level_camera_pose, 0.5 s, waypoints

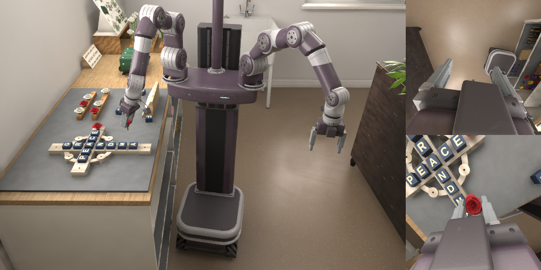R -343 788 1308, -32 94 14, 39 -1 92, 38. L 483 772 1087, 0 100 0, -98 0 18, 94. Base. Camera 932, 0 55 84, 100 0 0
R414697577468594514539499592038 L621693522500600500402500518094 B500500500

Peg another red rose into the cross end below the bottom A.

R433707565469594514539499592037
